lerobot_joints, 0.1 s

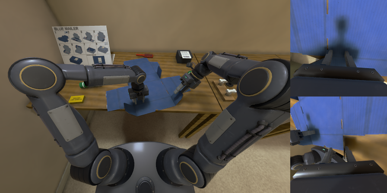R joints -26 22 -42 93 21 82 -35, 422 -206 83, -14 48 -87, 25 -83 -50, 40. L joints -8 33 31 103 -35 66 73, 401 37 15, 0 0 -100, 29 -96 0, 40. Torso joints 296. Base. Head 0 53. Camera 46 -1 541, 60 0 -80, 0 -100 0
{"right_j1.pos": -26.0, "right_j2.pos": 21.6, "right_j3.pos": -41.7, "right_j4.pos": 92.5, "right_j5.pos": 20.8, "right_j6.pos": 82.3, "right_j7.pos": -35.0, "right_grip.pos": 36, "left_j1.pos": -8.2, "left_j2.pos": 32.5, "left_j3.pos": 30.7, "left_j4.pos": 102.7, "left_j5.pos": -35.3, "left_j6.pos": 66.3, "left_j7.pos": 72.8, "left_grip.pos": 36, "t1.pos": 295.9, "forward.pos": 0.0, "left.pos": 0.0, "turn_left.pos": 0.0, "pan.pos": -0.1, "tilt.pos": 53.1}

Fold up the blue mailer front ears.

{"right_j1.pos": -30.7, "right_j2.pos": 19.9, "right_j3.pos": -41.4, "right_j4.pos": 95.0, "right_j5.pos": 20.6, "right_j6.pos": 80.5, "right_j7.pos": -30.6, "right_grip.pos": 36, "left_j1.pos": -8.1, "left_j2.pos": 32.8, "left_j3.pos": 30.5, "left_j4.pos": 103.0, "left_j5.pos": -35.5, "left_j6.pos": 65.9, "left_j7.pos": 72.9, "left_grip.pos": 37, "t1.pos": 296.0, "forward.pos": -0.1, "left.pos": -0.1, "turn_left.pos": 0.0, "pan.pos": 0.0, "tilt.pos": 53.1}
